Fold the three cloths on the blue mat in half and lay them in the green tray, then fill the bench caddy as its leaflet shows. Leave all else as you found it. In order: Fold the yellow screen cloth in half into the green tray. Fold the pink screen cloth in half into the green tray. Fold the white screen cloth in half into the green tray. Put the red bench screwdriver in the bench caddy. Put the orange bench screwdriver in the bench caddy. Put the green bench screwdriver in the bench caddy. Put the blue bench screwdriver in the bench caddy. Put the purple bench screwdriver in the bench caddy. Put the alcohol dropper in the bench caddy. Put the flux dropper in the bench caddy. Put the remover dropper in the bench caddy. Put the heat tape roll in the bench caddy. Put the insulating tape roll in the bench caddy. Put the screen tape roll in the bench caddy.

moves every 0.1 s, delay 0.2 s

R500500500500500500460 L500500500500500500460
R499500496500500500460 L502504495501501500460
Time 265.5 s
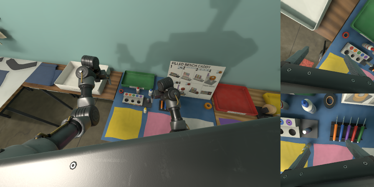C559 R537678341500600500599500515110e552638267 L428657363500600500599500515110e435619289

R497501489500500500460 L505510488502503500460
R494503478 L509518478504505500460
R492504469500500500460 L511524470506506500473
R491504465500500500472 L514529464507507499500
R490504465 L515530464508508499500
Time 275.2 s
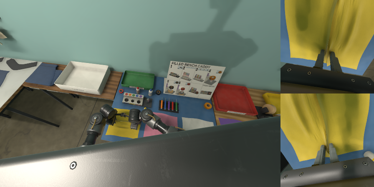C559 R491709303500600500517500599011e553639264 L448709310500600500483500401019e432641237

R501503501500500500495 L500503500500500500495
R501503500500500500495
R501503500
hold
hold
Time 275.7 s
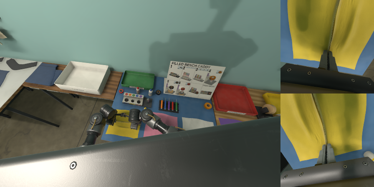C559 R491709303499600500517500599003e554639264 L448709310500600500483500401003e432641237

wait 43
Re499499508
Re499497515
Re499496521
Re499494529
Re499491539
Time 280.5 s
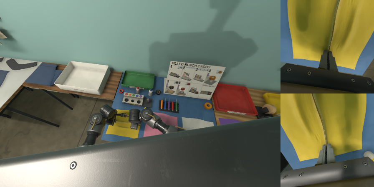C559 R491709303499600501517500599003e554639265 L448709310500600500483500401003e432641237

Re499490535
R500503499e499489532
Re500487535
Re500487531
Re499487531
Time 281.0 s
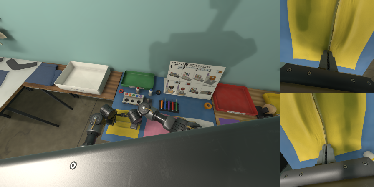C559 R491709303500600501517499599003e554635281 L448709310500600500483500401003e432641237

Re499485531
Re498484531
Re496482530
Re495481530
Re493480528
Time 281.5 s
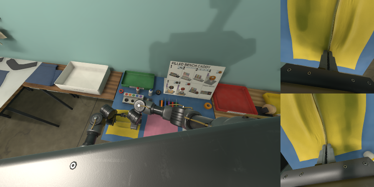C559 R491709303500600501517499599003e553629294 L448709310500600500483500401003e432641237

Re491480527
Re489479525
R500503499499500500500e487477524
Re485476522
Re484476520
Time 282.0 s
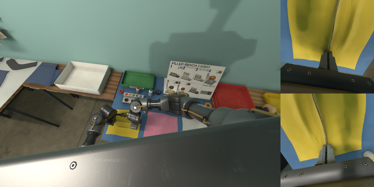C559 R491709303500600501517499599003e548616310 L448709310500600500483500401003e432641237

R501500500e488482515 L499500501
R501495500 L499495501
R501487500500500500500 L500487501
R501480501501500499500 L501479501502500500500
R501476501503500499500e497487510 L500476501503500499500
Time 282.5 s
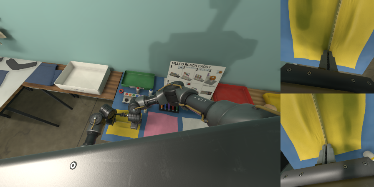C559 R491707302500600500517500599003e544609316 L448707309500600500483500401003e433641236

R500475501504500499500e495485511 L500476502504500499500
R500476501504500499500e494486509 L500476502504500499500
R500477502504500499500e492485509 L500477502504500500500
R500477502505500499500e488480511 L500476502505500500500
R501476502505500499500e484476512 L501476503505500499500
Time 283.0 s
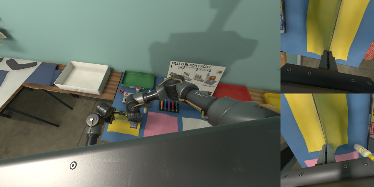C559 R491694303501600507517493598003e542601322 L448694310501600507483507402003e441641232

R501476503505500499500e483474511 L501476503505500499500e511499494
R500476504505500499500e482472510 L500476504505500499500
R501477505504500499500e482471509 L500477504505500500500
R501476506504500498500e481470508 L501477506505499499500
R502476506505500498500e481470507 L502477507505500499500
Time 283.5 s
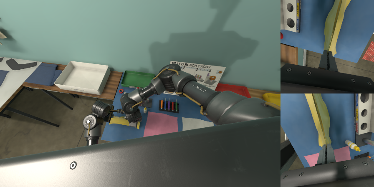C559 R491682305502599516517484597003e534588328 L448682312503599516483516403003e447641229

R501476506505500499500e480468505 L501477507504500499500
R501477507505500499500e480467504 L501476507505500500500e504499502
R502477508505500498500e483470502 L501476507505500500500e497500501
R501480506504500498500e487477501 L501480506504500500500e495501500
R501484504503500499500e490482500 L500485505503500499500e498501501
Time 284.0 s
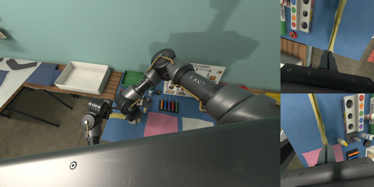C559 R492671308503597523516477596003e526575330 L449671315504597523484524404003e452640230

R501491503e494488500 L500491503
R501497502501500500500e497494500 L501496501501500500500
hold
R500500499
hold
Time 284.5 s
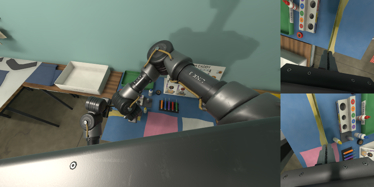C559 R492665310505596527516473595003e522567330 L449665317505596527484527405003e451640231

hold
Le493502499
L500500500e486503498
Le485502498
hold
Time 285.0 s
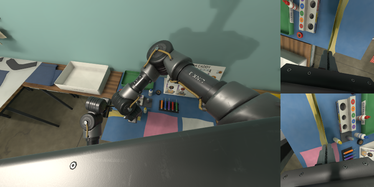C559 R492665310505596527516473595003e521566330 L449665317505596527484527405003e450640231

R500500500
hold
hold
B500500496
B500500482
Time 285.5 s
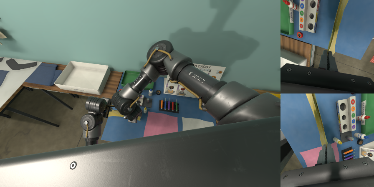C559 R492665310505596527516473595003e521567330 L449665317505596527484527405003e446641230

B500500464
R502500500 B500500451
L503500501 B500500451
L502500501 B500500462
B500500481
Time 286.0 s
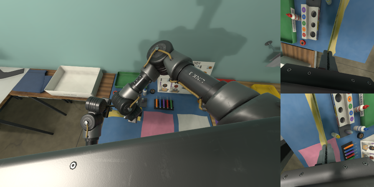C559 R493665310505596527516473595003e520567330 L449665317505596527484528405003e446641229

hold
R497500499 L496500498
L498500499
hold
hold
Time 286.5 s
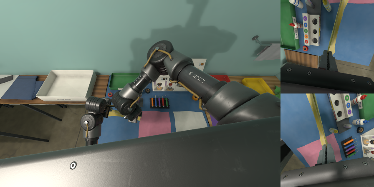C559 R493665310505596527516472595003e522567330 L449665317505596527484528405003e446641231

hold
hold
hold
hold
hold
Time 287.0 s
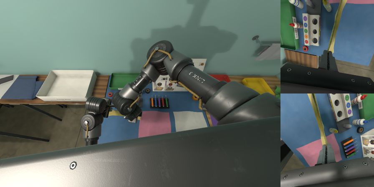C559 R492665310505596527516473595003e522567330 L449665317505596527484528405003e446641230

hold
hold
hold
hold
hold
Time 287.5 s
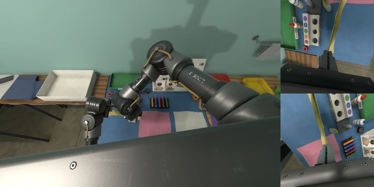C559 R492665310505596527516473595003e522567330 L449665317505596527484528405003e446641230

hold
hold
hold
hold
hold
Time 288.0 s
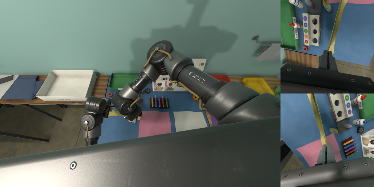C559 R492665310505596527516473595003e522567330 L449665317505596527484528405003e446641230

hold
hold
hold
hold
hold
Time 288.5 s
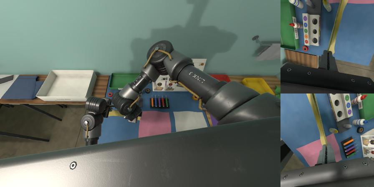C559 R492665310505596527516473595003e522567330 L449665317505596527484528405003e446641230

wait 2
R500495506502498500500 L500495503502498500500
R500490513504497499500 L499489508504496500500
R499484521506495499500 L498482514507494499500
R498480526508493499500e495475502 L497478518509493499500
R498480530509493499500e491466501 L497479521509493499500
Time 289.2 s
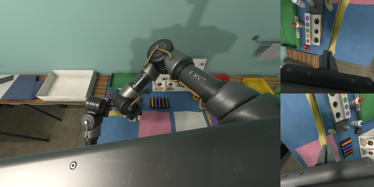C559 R492663312504595530514470594003e521565331 L449663318504595530486530406003e445641231

R498481531509494499500 L496482524509494499500
R497484532508496500500 L496485527508495499500
R498486533507496500500 L497487530507497500500
R498490535506498499500 L497490532506498500500
R498492536506499499500 L497492534506499500500
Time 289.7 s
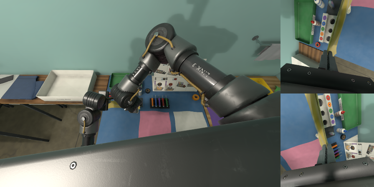C559 R491654327502590543503457590003e520552332 L447654330502590544497544410003e439641238

R497494536506499500500 L497494534506499500500
R497494535505499500500 L497494534506500500500
R497494535505500500500 L496495535505500500500
R498495536505500500500 L497495535505500499500
R498496536505500500500e511503505 L498496535505500500500
